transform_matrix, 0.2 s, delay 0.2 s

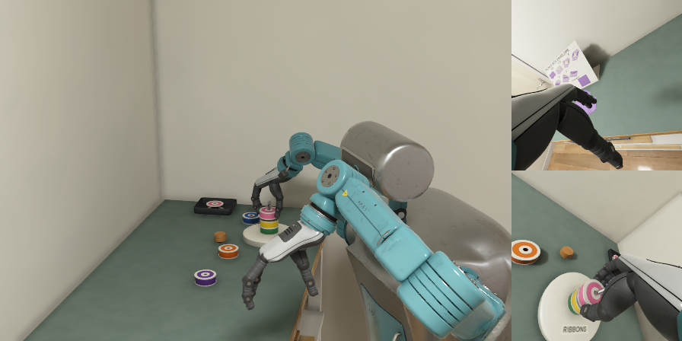R 251 -581 80, 0 0 -100, 57 -82 0, 45, tips 15 16 124, 21 75 125, 4 76 125. L 454 149 205, 0 0 -100, -100 0 0, 96, tips 15 12 123, 21 -106 124, 4 -106 125. Base. Camera 808 1217 773, -27 -92 -29, -96 28 -1
right matrix: 0.819 0.574 -0.004 0.251 0.574 -0.819 0.002 -0.581 -0.003 -0.004 -1.000 0.080; gripper: 0.045; thumb: 0.015 0.016 0.124; index: 0.021 0.075 0.125; middle: 0.004 0.076 0.125
left matrix: 0.000 -1.000 -0.001 0.454 -1.000 0.000 0.000 0.149 0.000 0.001 -1.000 0.205; gripper: 0.096; thumb: 0.015 0.012 0.123; index: 0.021 -0.106 0.124; middle: 0.004 -0.106 0.125
base: 0.000 0.000 0.000

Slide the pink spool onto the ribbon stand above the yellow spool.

right matrix: 0.819 0.574 -0.003 0.250 0.574 -0.819 0.001 -0.581 -0.002 -0.003 -1.000 0.074; gripper: 0.044; thumb: 0.015 0.015 0.124
left matrix: 0.000 -1.000 0.000 0.453 -1.000 0.000 0.000 0.150 0.000 0.000 -1.000 0.205
